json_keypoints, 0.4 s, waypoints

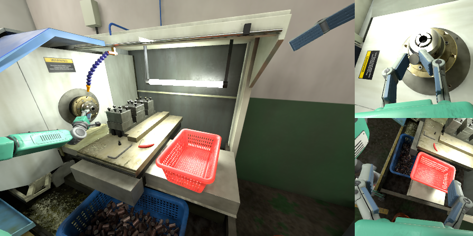R 421 -31 519, -18 74 -65, 95 29 7, 116. L 470 940 211, 67 69 26, 22 16 -96, 20. Base. Head 30 22. Camera 123 51 480, 80 46 -38, 50 -87 0
{"right": {"points": [442.2, -119.6, 597.4, 356.0, -51.4, 514.1, 485.6, -11.3, 524.0]}, "left": {"points": [389.5, 856.8, 178.7, 474.3, 943.2, 191.2, 465.5, 937.0, 229.8]}, "base": [0.0, 0.0, 0.000], "head": [0.523, 0.383]}

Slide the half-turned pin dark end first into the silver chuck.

{"right": {"points": [442.2, -119.4, 597.4, 356.2, -51.2, 513.9, 485.7, -11.1, 523.9]}, "left": {"points": [396.1, 857.7, 175.5, 480.7, 940.3, 198.3, 476.1, 937.2, 217.5]}}
